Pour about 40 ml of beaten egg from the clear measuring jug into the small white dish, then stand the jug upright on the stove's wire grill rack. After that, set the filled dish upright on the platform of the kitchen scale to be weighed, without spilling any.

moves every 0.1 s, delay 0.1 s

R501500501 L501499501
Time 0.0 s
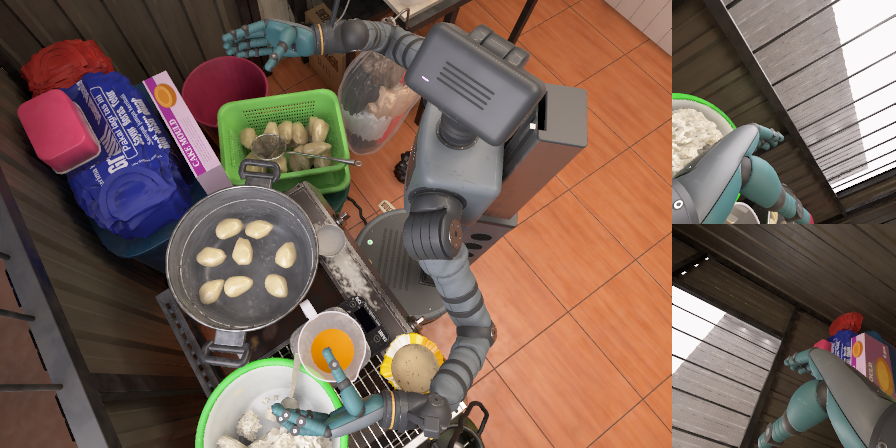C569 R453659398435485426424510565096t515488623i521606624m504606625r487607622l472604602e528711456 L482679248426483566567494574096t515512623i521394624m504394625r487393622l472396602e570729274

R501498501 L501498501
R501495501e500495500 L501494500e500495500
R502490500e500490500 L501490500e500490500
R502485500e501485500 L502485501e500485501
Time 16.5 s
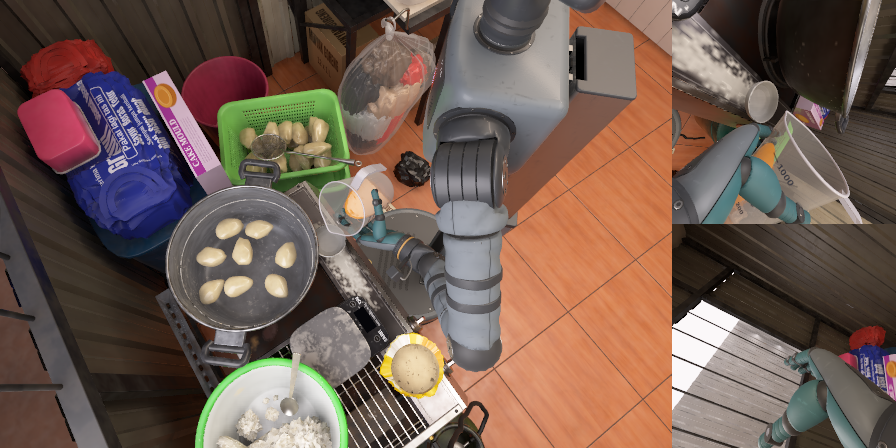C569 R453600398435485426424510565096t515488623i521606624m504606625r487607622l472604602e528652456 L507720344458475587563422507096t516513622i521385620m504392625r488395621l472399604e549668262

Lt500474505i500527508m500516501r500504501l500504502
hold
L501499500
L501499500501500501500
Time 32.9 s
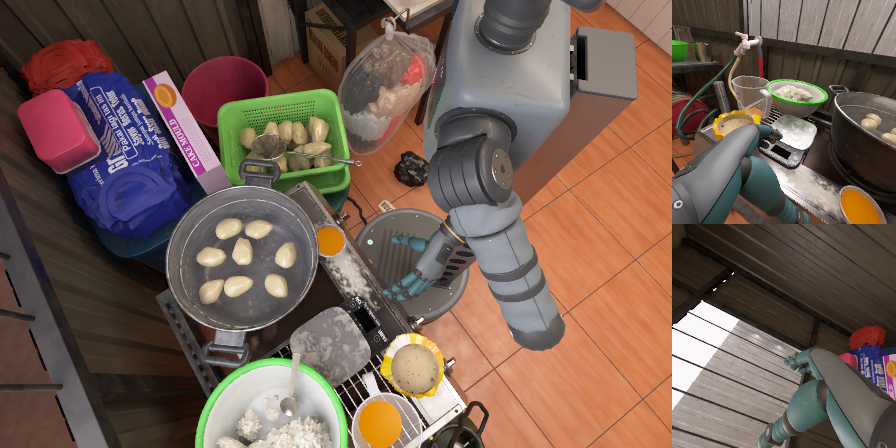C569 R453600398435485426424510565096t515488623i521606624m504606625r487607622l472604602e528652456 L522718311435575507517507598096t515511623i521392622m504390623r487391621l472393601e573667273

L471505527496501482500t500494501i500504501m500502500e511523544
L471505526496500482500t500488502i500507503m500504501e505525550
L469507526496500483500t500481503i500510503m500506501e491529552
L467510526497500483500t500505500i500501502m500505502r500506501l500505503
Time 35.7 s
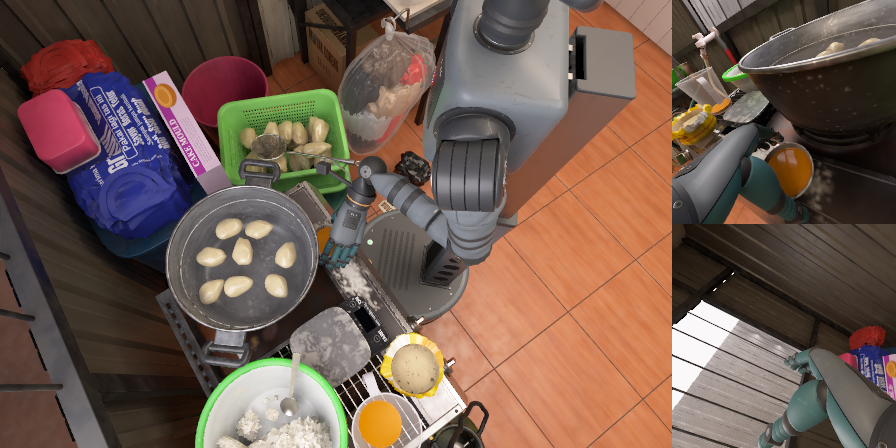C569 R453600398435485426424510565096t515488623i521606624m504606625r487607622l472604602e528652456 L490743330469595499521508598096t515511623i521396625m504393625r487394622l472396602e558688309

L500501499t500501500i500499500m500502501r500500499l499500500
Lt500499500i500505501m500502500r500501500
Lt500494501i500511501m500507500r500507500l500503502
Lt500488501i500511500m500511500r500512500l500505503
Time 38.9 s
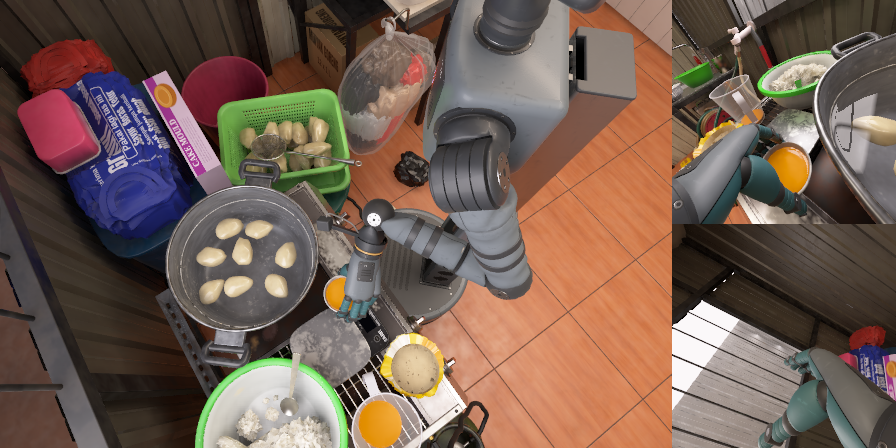C569 R453600398435485426424510565096t515488623i521606624m504606625r487607622l472604602e528652456 L497729292471595492497507600081t515502626i521406626m504405626r487409622l473410609e571680292

L491499461499487500500e488505499
L490500464499487500500e487508504
L491502471500490500500e488508507
L492504478500494500500e489506504
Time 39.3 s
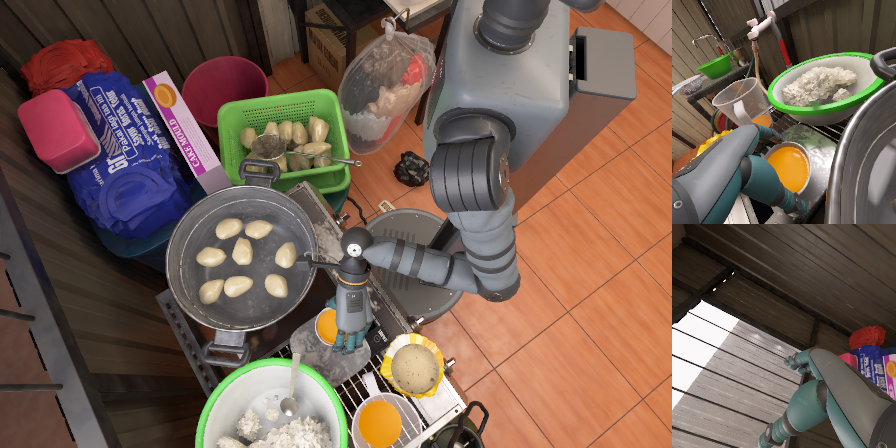C569 R453600398435485426424510565096t515488623i521606624m504606625r487607622l472604602e529652456 L493729275473595486478508597081t515502626i521406626m504405626r488409622l473410609e566682291

L494505486e492504500
L496505492499499501500e494502498
L499502496
hold
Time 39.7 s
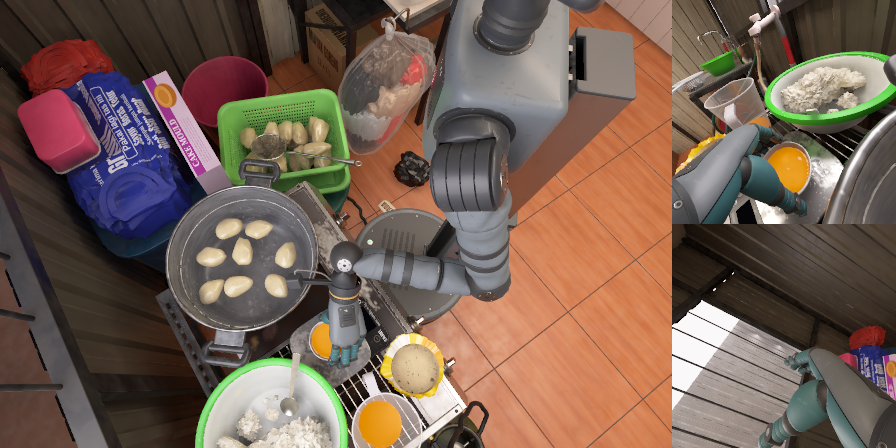C569 R453600398435485426424510565096t515488623i521606624m504606625r487607622l472604602e528652456 L490731270473595485474508596081t515502626i521406626m504405626r488409622l473410609e563683292

hold
L501500501
hold
hold
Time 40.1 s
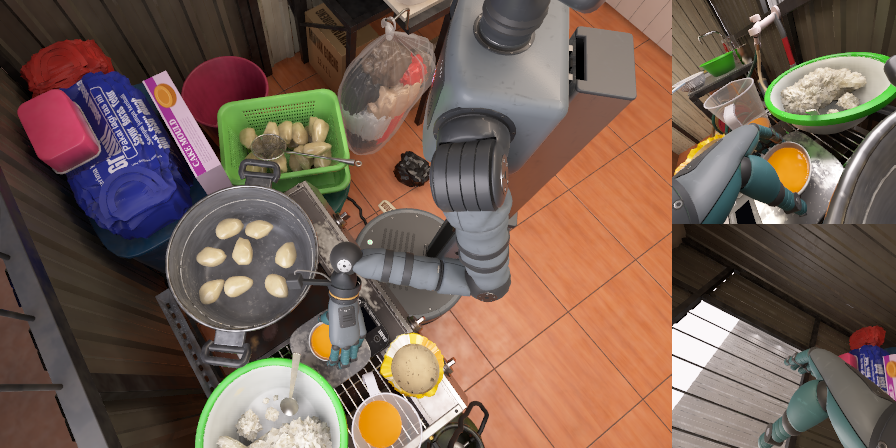C569 R453600398435485426424510565096t515488623i521606624m504606625r487607622l472604602e528652456 L490731270473595485474508596081t515502626i521406626m504405626r487409622l473409609e563683292

hold
L501499500
hold
hold
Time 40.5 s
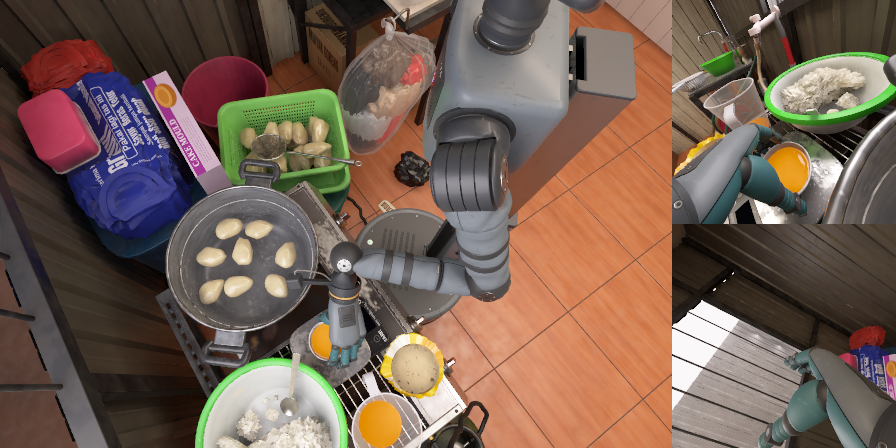C569 R453600398435485426424510565096t515488623i521606624m504606625r487607622l472604602e528652456 L490731270473595485474508596081t515502626i521406626m504405626r487409622l473409609e563683292

Lt500494501l500499500
hold
hold
hold
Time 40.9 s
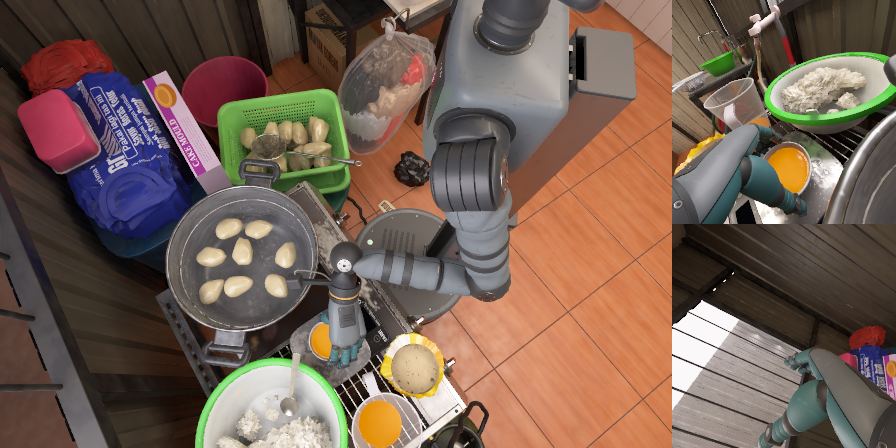C569 R453600398435485426424510565096t515488623i521606624m504606625r487607622l472604602e528652456 L490731270473595485474508596081t515502626i521407626m504406626r487409622l473408608e563683292

hold
L501502500
L501505500
L501507500
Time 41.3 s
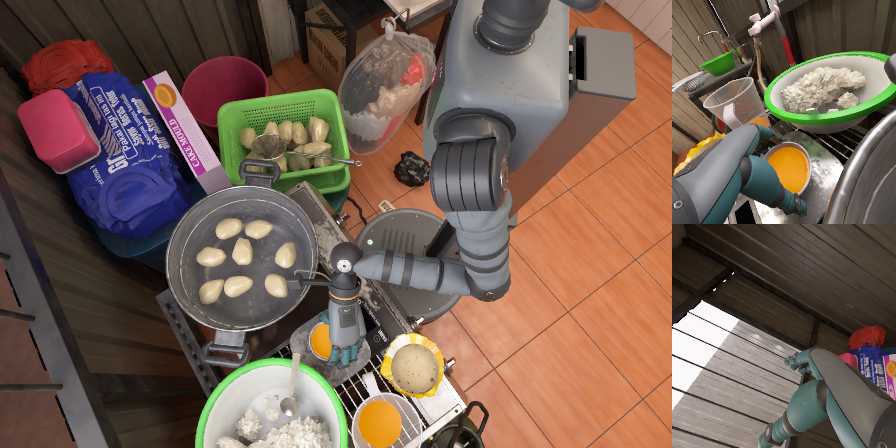C569 R453600398435485426424510565096t515488623i521606624m504606625r487607622l472604602e528652456 L490732270473595485474508596081t515502626i521407626m504406626r487409622l473408608e563683292

L501507500
L501506500
L501504500
hold
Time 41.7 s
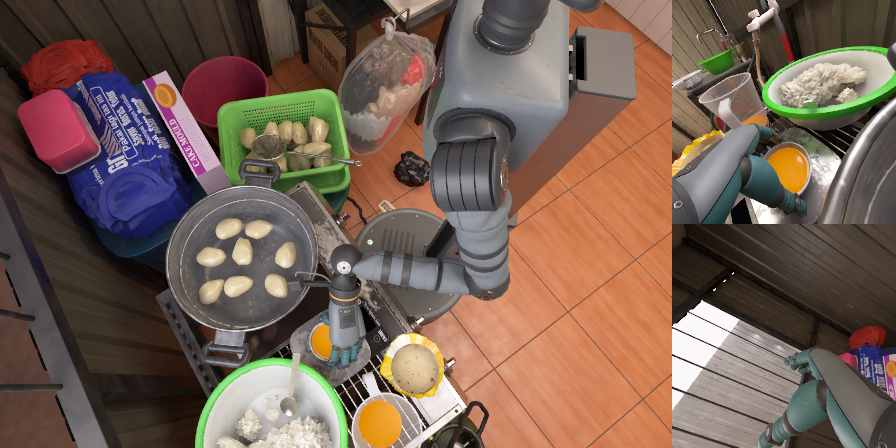C569 R453600398435485426424510565096t515488623i521606624m504606625r487607622l472604602e528652456 L490735270473595485474508596081t515502626i521407626m504406626r487409622l473408608e563684293

L501501500
hold
hold
L501500500
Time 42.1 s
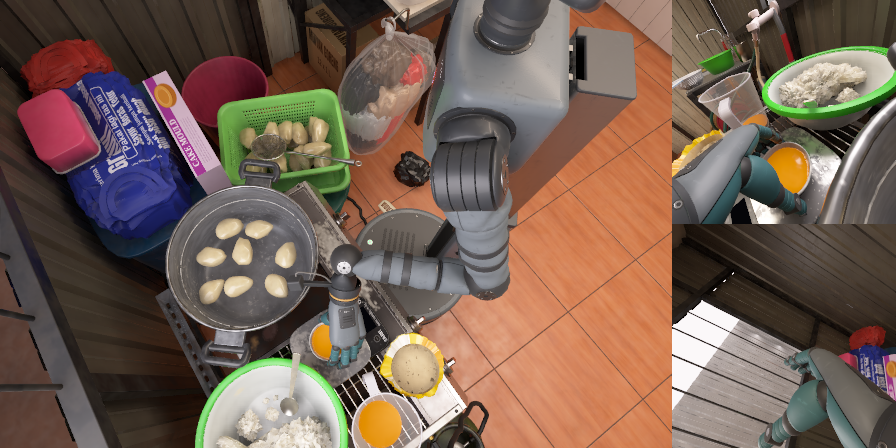C569 R453600398435485426424510565096t515488623i521606624m504606625r487607622l472604602e529652456 L490735270473595485474508596081t515502626i521407626m504406626r487409622l473408608e563684293

hold
hold
hold
Lt500496501i500505501
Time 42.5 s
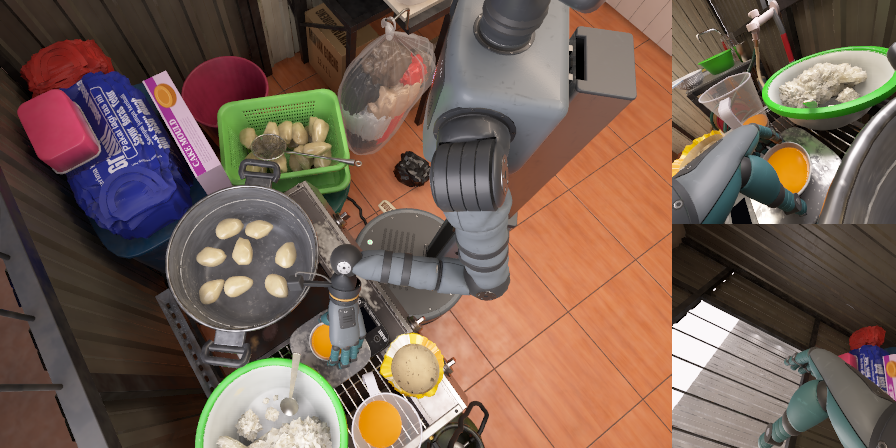C569 R453600398435485426424510565096t515488623i521606624m504606625r487607622l472604602e528652456 L490735270473595485474508596081t515502626i521407626m504406626r487409622l473408608e563684293

Lt500499500i500502500
Lt500501500i500499500m500499500r500499500
Li500499500m500498500r500498500l500499499
Lt500501500i500498500m500497500r500497500l500498499
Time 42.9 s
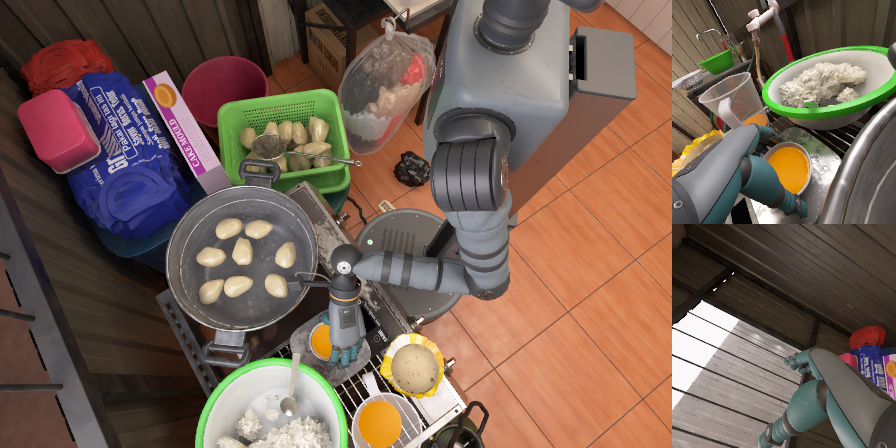C569 R453600398435485426424510565096t515488623i521606624m504606625r487607622l472604602e528652456 L490735270473595485474508596084t515504625i521405626m504405626r487409622l473408608e563684293

Lt500501500i500498500m500497500r500497500l500497499
Lt500505499i500498501m500494500r500494500l500496499
Lt500507498i500493499m500493500r500489500l500492497
Lt500507498r500491500l500492496
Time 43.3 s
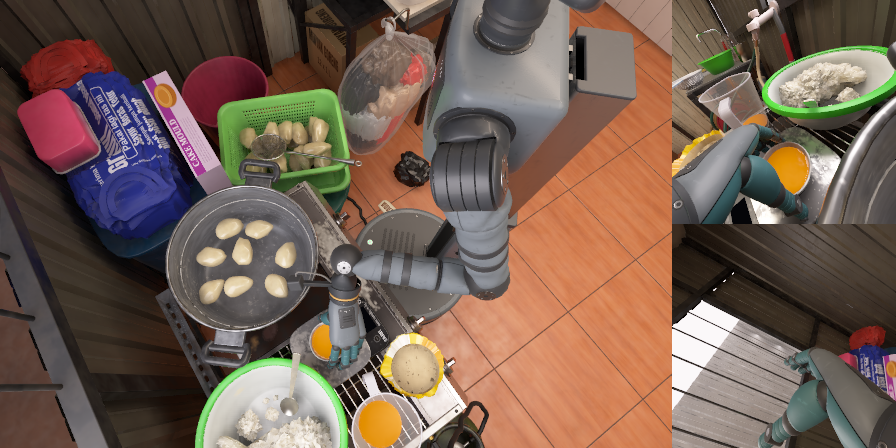C569 R453600398435485426424510565096t515488623i521606624m504606625r487607622l472604602e528652456 L490735270473595485474508596094t515509624i521400626m504398626r487400622l473403606e563684293

Lt500503499
L501499500t500499500
L502495501
L504490502
